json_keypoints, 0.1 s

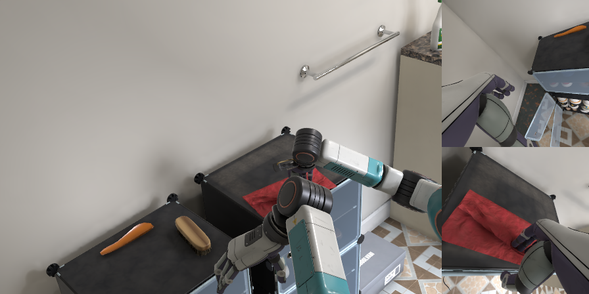R 406 -576 24, -9 16 -98, 24 -96 -18, 49, tips 15 16 122, 21 80 123, 4 80 122, -13 81 120, -28 82 106. L 519 -33 248, 0 0 -100, -100 0 0, 93, tips 15 10 122, 21 -103 119, 4 -105 123, -13 -106 119, -28 -102 98. Camera 446 761 1057, 11 -84 -54, -99 -6 -10
{"right": {"points": [416.6, -595.0, 141.9, 397.5, -543.1, 30.0, 413.9, -609.0, 17.9], "thumb": [15.0, 15.6, 121.5], "index": [20.9, 79.6, 122.8], "middle": [4.0, 79.5, 122.4], "ring": [-12.7, 80.7, 119.5], "little": [-27.9, 81.7, 106.4]}, "left": {"points": [519.6, -32.9, 368.2, 462.9, -32.9, 248.3, 576.0, -32.9, 248.1], "thumb": [15.0, 9.7, 122.0], "index": [21.2, -103.4, 119.0], "middle": [4.0, -105.0, 122.9], "ring": [-12.5, -105.6, 119.4], "little": [-28.4, -101.5, 98.4]}}

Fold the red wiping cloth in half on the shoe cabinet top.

{"right": {"points": [422.4, -600.3, 159.8, 403.2, -548.3, 47.9, 419.7, -614.4, 35.8], "thumb": [15.0, 15.3, 121.5], "index": [20.9, 78.7, 122.8], "ring": [-12.7, 79.8, 119.5], "little": [-27.8, 80.8, 106.6]}}
